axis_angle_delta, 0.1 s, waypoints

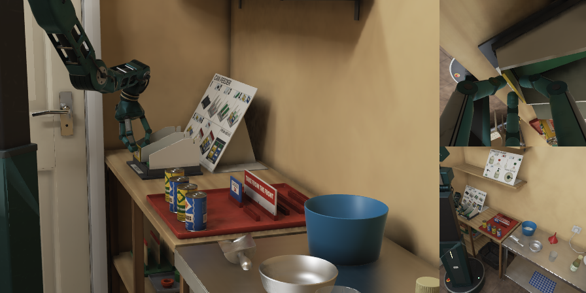R 519 41 69, -12 -32 -94, -7 -94 33, 22, tips 0 -19 152, 18 10 153, -16 9 153. Base. Camera -1314 -1400 587, 83 51 -22, 52 -85 1

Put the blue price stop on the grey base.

position: -0.1 -0.6 3.3; rotation: 0.29 0.60 -0.75 0.4; gripper: 3.1; thumb: 0.0 -0.5 0.0; index: 0.2 0.1 0.0; middle: -0.5 0.3 0.0
base: 0.1 0.0 0.1
